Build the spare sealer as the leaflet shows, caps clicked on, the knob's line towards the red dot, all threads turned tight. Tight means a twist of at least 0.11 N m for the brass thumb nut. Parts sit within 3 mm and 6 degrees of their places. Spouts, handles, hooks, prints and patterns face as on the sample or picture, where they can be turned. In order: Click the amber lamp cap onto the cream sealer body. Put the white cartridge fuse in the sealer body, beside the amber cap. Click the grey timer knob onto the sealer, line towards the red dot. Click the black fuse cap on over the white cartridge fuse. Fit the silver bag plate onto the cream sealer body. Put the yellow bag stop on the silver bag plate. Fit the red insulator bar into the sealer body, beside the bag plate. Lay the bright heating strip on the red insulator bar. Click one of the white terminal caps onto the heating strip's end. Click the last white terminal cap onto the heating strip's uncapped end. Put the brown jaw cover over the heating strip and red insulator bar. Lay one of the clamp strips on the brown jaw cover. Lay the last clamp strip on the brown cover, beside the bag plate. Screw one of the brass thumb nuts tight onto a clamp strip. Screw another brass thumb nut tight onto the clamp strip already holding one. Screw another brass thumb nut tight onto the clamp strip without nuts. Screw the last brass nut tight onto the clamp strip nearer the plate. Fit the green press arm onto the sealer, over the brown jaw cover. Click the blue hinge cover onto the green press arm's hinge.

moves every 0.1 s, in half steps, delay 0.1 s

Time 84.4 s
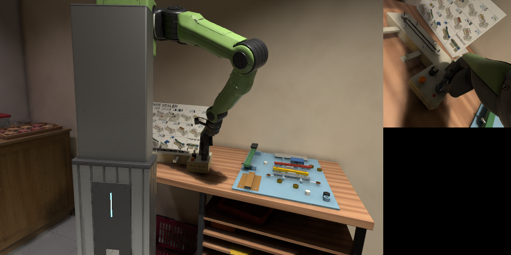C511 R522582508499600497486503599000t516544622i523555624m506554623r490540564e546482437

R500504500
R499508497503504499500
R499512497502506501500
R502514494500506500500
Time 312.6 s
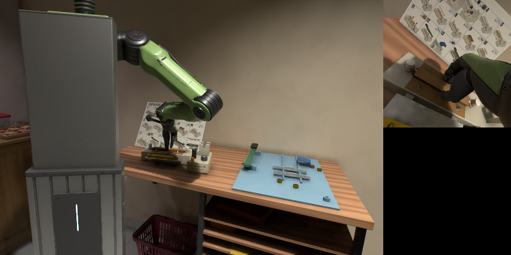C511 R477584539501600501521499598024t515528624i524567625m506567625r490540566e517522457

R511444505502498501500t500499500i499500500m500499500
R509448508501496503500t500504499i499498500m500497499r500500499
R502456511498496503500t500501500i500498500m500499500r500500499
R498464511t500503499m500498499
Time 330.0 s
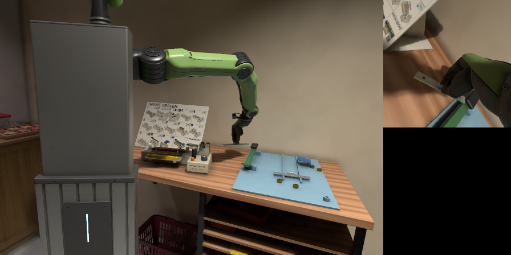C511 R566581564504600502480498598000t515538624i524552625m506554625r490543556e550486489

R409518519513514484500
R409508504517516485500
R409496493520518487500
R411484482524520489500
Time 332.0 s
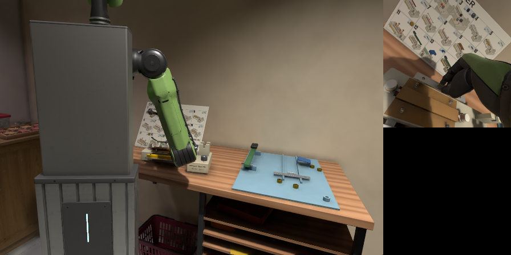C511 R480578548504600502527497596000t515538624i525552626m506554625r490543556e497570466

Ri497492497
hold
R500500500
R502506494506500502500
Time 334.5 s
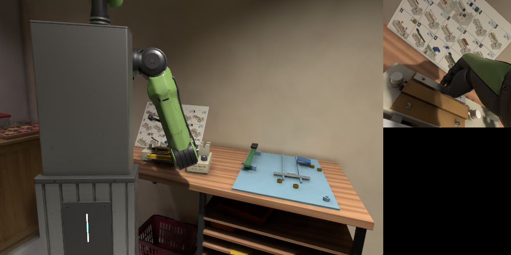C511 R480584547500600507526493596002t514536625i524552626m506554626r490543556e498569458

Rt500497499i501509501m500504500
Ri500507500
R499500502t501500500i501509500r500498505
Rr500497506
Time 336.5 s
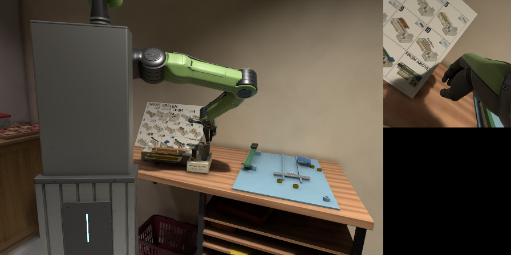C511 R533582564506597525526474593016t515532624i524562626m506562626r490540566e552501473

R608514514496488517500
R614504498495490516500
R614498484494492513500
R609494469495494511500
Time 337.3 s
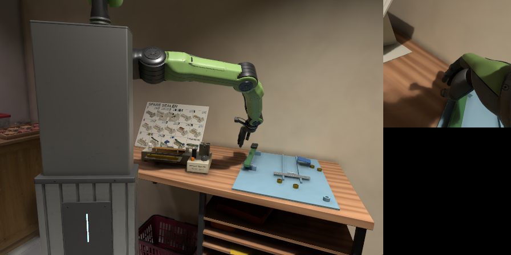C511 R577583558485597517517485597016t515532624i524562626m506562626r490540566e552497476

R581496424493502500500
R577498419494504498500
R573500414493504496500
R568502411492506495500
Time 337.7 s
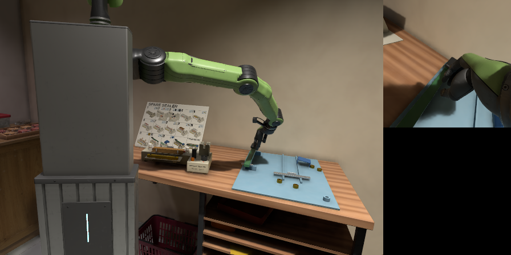C511 R594583542484598513519490598016t515532624i524562626m506562626r490540566e552500473

R565504409491508492500
R562504406491508492500
R556506403489508491500
R553506401489508488500
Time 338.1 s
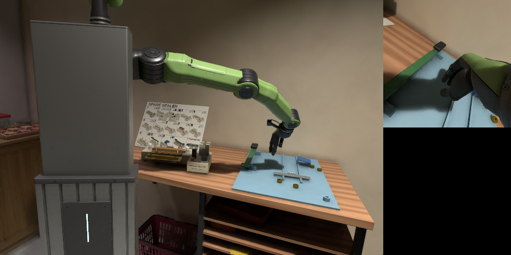C511 R608583523489599508524494597016t515532624i524562626m506562626r490540566e552503469

R549504403489508488500
R543504409490508489500
R536502420489508491500
R527500434491506492500
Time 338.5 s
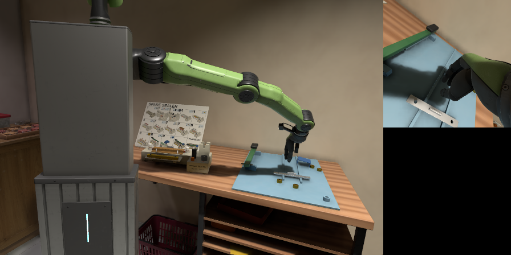C511 R618584502497600502529499596016t515532624i524562626m506562626r490540566e552507463

R517500456494504494500
hold
hold
R499498502
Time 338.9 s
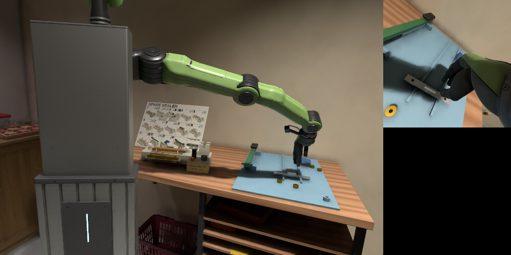C511 R622585492501600498532502595016t515532624i524562626m506562626r490540566e552508461

hold
R494506501
R483520503502500504500
R476534503
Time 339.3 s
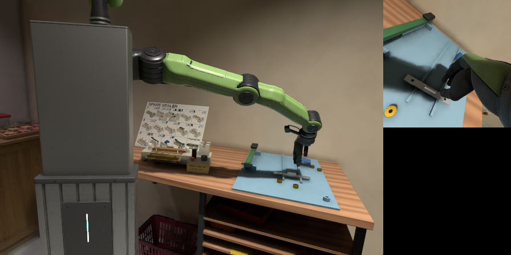C511 R622585493501600497532502595016t515532624i524562626m506562626r490540566e552508461

R477542502504498501500
R483542501502498497500
R490534501502500494500
R496522499
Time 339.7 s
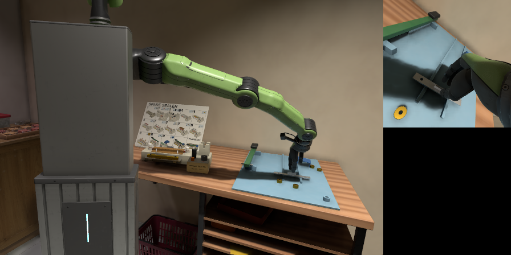C511 R618593493500600499531500595016t515532624i524562626m506562626r490540566e551511458

hold
hold
hold
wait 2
R502498501
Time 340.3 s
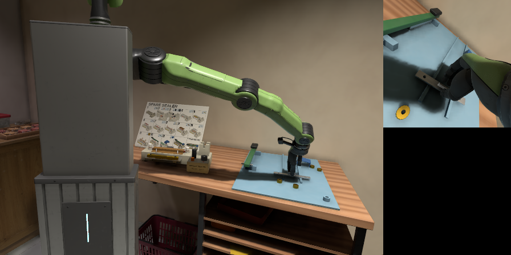C511 R618596493502600500532499595016t515532624i524562626m506562626r490540566e550512457

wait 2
R500500500500500500500
hold
Rt500505500i500495500m500495500
Rt500506500
Ri500494500m500494500
Rt500505500i500494500m500494500
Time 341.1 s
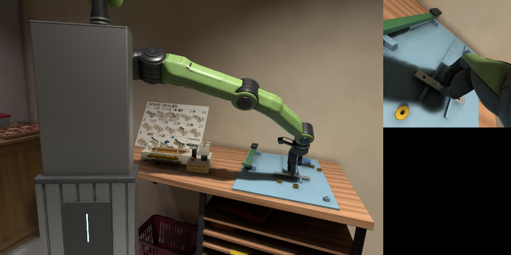C511 R618595493503600500532499595007t515536625i524558626m506558626r490540566e550512458

Rt500499500i500494500m500494500
Rt500502499i500498499m500499499
Rt501507497i499498498m500498498r500500499
Rt501513496i499498498m500498498r500500497
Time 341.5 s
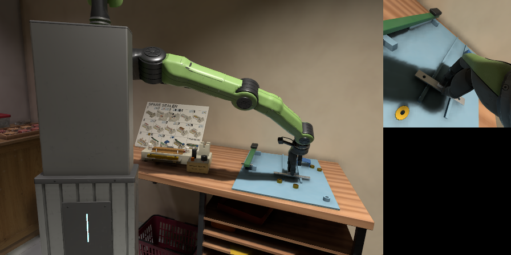C511 R618595493503600500532499595002t515536625i524553626m506554625r490540566e550512458

Rt501512496i499496498m500496498
Rr500500497
Ri499495498m499495497r500500497
hold
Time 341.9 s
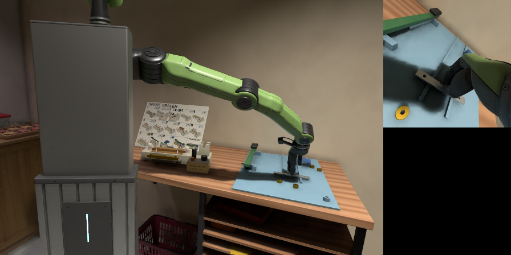C511 R618596493503600500532499595000t515539624i524554625m507554625r490540562e550512458

Rr500500497
R500494500
R501476506501500506500m500495498r500501497
R502456516501498510500
R498456547503498509500
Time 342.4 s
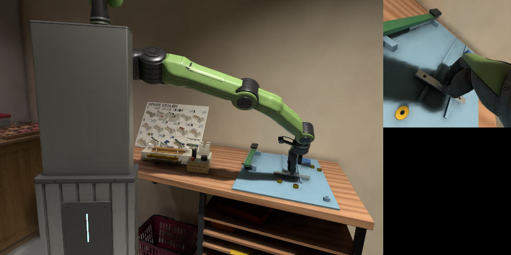C511 R618594494501600500532500595000t515539624i524554625m506554625r490541558e551511458

R491468576507500504500r500501499
R486478594512500500500
R485482596513500499500
R483482594511500498500r500501499
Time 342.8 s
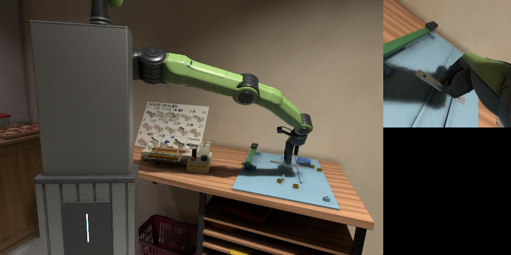C511 R617587507497600504531497595000t515539624i524554625m506554625r490542557e552507464

R482480593511500498500
R477482593512500496500
R473484592511500495500
R470486590512502493500
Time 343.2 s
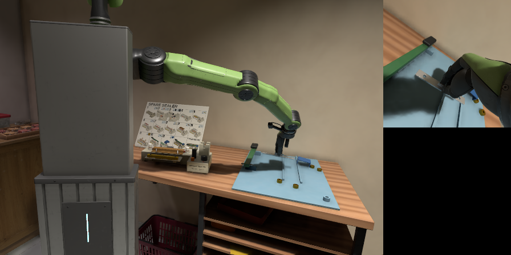C511 R613583527499599513531488594000t515539624i524554625m506554625r490543556e552504469

R465488590512502493500
R457492587511502490500
R451492585512502489500
R445494581510504488500
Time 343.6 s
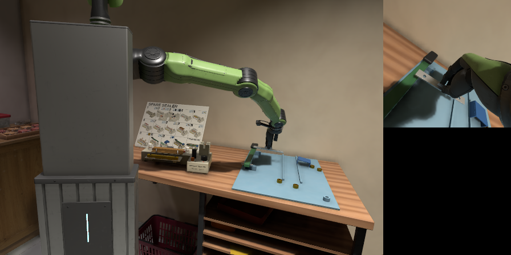C511 R606581546504598520531480593000t515539624i524554625m506554625r490543556e552501472

R437498574509506487500
R427498567508506484500
R419498557508508484500
R410496546507508483500
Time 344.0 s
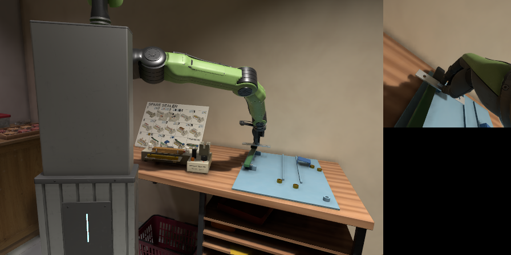C511 R594580562515596526532471590000t515539624i524554625m506554625r490543556e552501474

R406492534505510482500
R402488522504510483500
R401484509501510484500
R403478498500508486500
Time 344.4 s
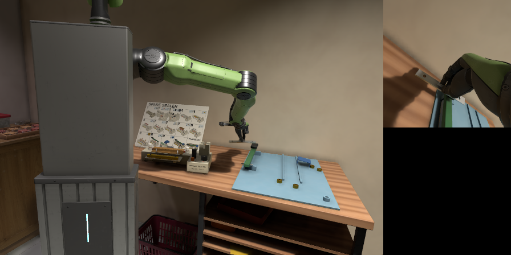C511 R575579570528592527534464587000t515539624i524554625m506554625r490543556e552505472

R403476491499508487500
R406474483496508488500
R406470479495506489500
R410466477494504491500
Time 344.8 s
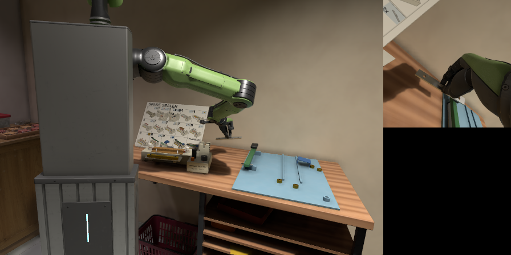C511 R555574569539589524536462585000t515539624i524554625m506554625r490543556e550513470

R411466475493504496500
R411466480494500498500
R411464487494496501500
R411464501495492504500
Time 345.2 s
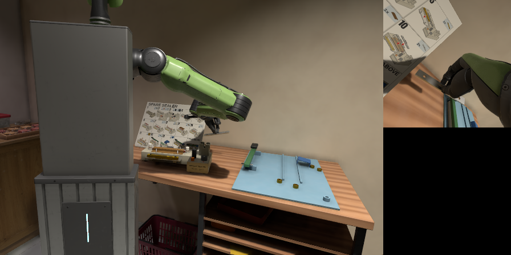C511 R537567564543588519536464586000t515539624i524554625m506554625r490543556e545526469

R411466516497490508500
R414470529499486509500
R417474539501484510500
R417476543500484512500
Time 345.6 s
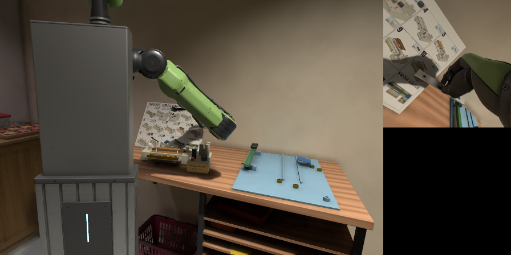C511 R519560566538590520531467589000t515539624i524554625m506554625r490543556e532546475

R414476539495484511500
R410478532490484512500
R407478525487484513500
R406480519484482513500
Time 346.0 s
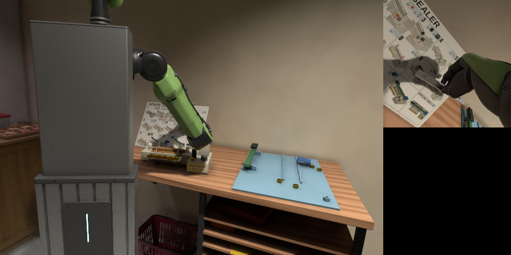C511 R501555574527594521523473593000t515539624i524554625m506554625r490543556e511560489

R406480515483480515500
R405482517483480515500
R408480521483480515500
R411480526485482516500
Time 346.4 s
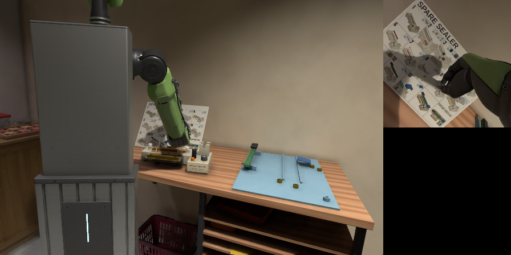C511 R481551578515598512513486598000t515539624i524554625m506554625r490543556e489563504

R415480528487482516500
R428482527490484512500
R444486520492488509500
R468492512496494507500
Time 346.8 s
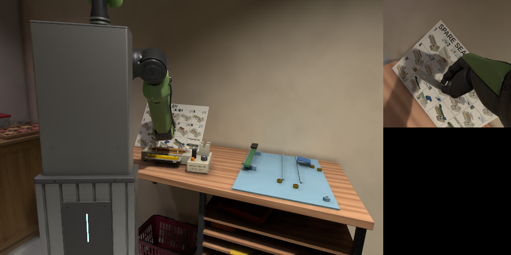C511 R464548583505600504501496600000t515539624i524554625m506554625r490543556e472558515

hold
hold
hold
B501500496
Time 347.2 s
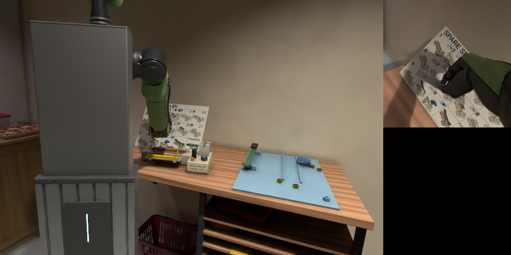C511 R460547585502600502498498600000t515539624i524554625m506554625r490543556e469557517

B503500485
B506500469
R503500499 B508500453
R503500499500500500500 B511499441
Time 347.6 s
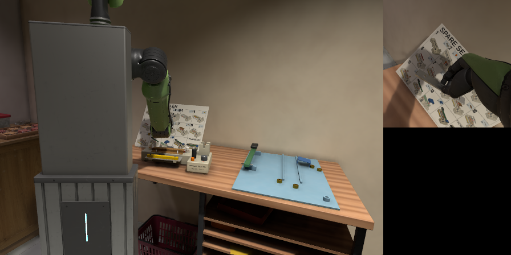C511 R465547585502600502502498600000t515539624i524554625m506554625r490543556e472557517

R503498499 B513499431
B514499427
B513499426
R501500498 B513499429
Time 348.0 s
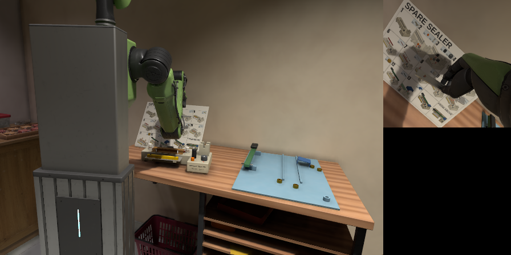C511 R491547580502600501521498598000t515539624i524554625m506554625r490543556e485557512

B512499435
B510499446
R499498502 B508500460
R497498501 B505500476
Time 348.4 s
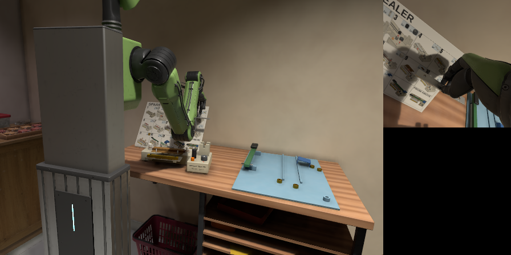C511 R516547571503600501539498592000t515539624i524554625m506554625r490543556e497557505

B500500491
R497498501 B490500504
B477499515
B463499524
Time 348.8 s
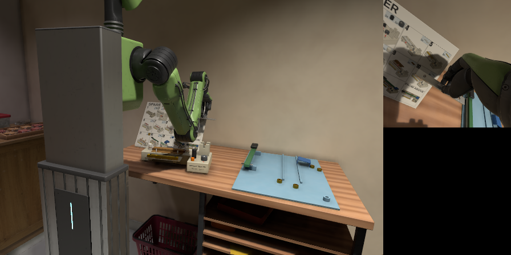C511 R521547568502600501543498590000t515539624i524554625m506554625r490543556e499557502

B452498530
R496496495 B443498535
B437498539
B435498540
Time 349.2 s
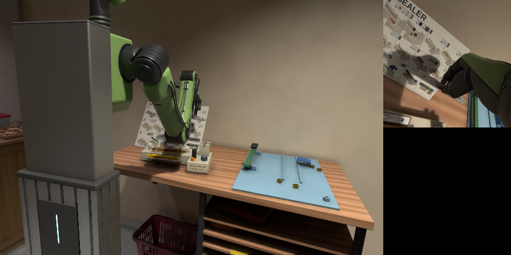C511 R504547557502600501535498594000t515539624i524554625m506554625r490543556e488557491

R499498497 B437498540
B443498537
B452498530
B463499523
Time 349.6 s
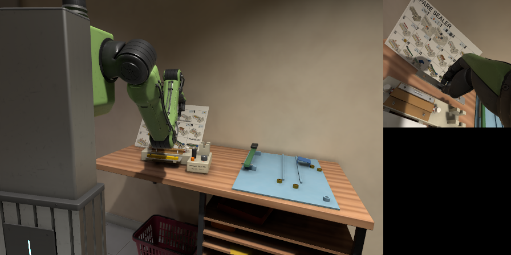C511 R484547540502600501524498597000t515539624i524554625m506554625r490543556e476557472

B477499513
R502502504 B491499505
hold
hold
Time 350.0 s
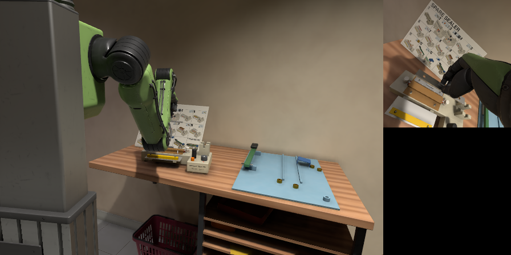C511 R477546531502600502519498598000t515539624i524554625m506554625r490543556e472557464

hold
hold
hold
Rt500509497i499496499m500494497
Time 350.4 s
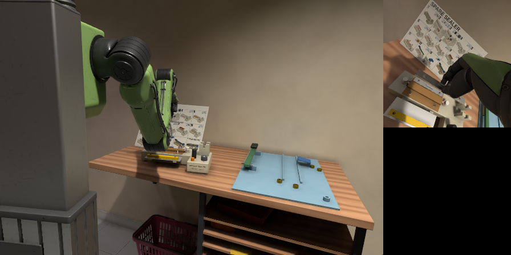C511 R477547533502600501519498598000t515539624i524554625m506554625r490543556e472557464

hold
hold
hold
R498500499 B500500500
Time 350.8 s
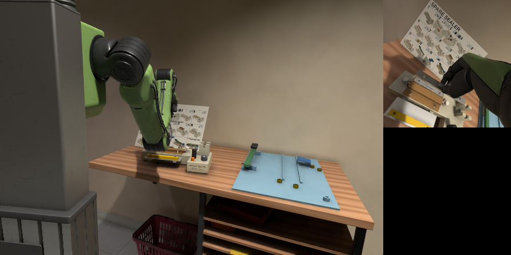C511 R477547533502600501519498598000t515539624i524554625m507554625r490543556e472557464

R500510500e500512500
R500528500e500528500
R500544500e501542498
R500548500e499546497
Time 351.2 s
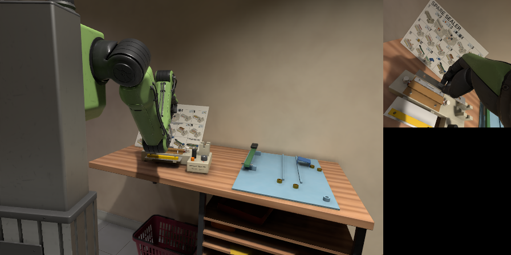C511 R477550533502600501519498598000t515539624i524554625m507554625r490543556e472559464

R500546500e501544498
R500534500e499540504
R500518500e501524506
hold
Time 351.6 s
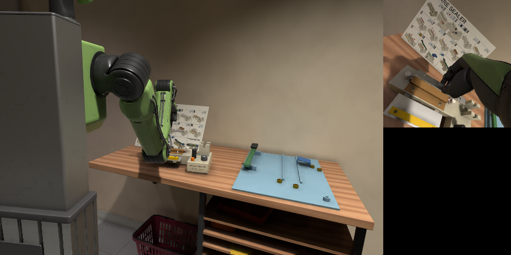C511 R477559533502600501519498598000t515539624i524554625m507554625r490543556e472569464

hold
hold
hold
R500516500
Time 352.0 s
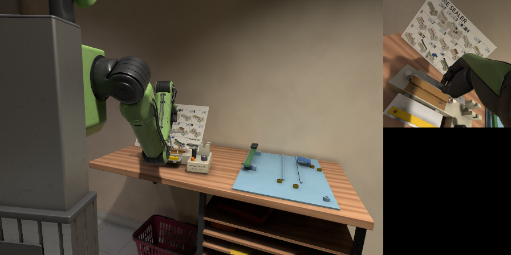C511 R477560533502600502519498598000t515539624i524554625m507554625r490543556e472569464

R498532499503500499500
R498546499503498499500
R497550501503498499500
R497556501503498499500
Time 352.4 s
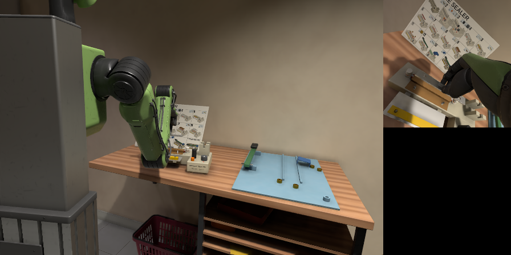C511 R477565533503600503519497598000t515539624i524554625m507554625r490543556e471573460

R497556501504498501500
R498550499
R498544499
R498534499
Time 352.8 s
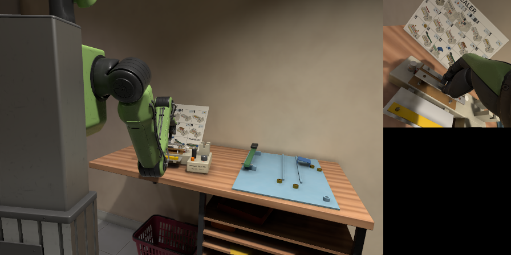C511 R477576533503600505518495598000t515539624i524554625m507554625r490543556e470578452

R500522500
R500512500
hold
hold
